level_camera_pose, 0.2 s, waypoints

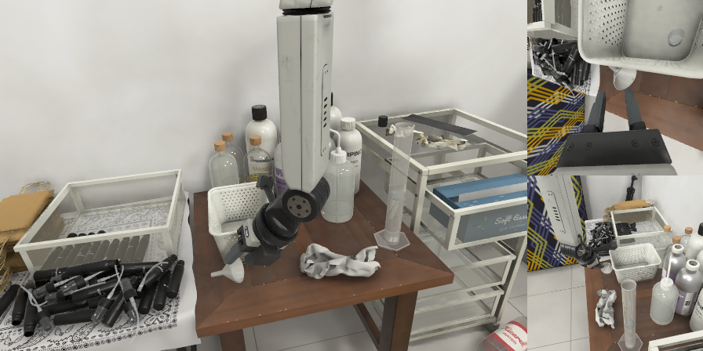R -69 391 459, -58 77 27, 80 47 38, 28. Camera 460, -3 46 89, 100 8 0
R483598365442577527580547538028

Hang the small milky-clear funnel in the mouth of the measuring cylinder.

hold
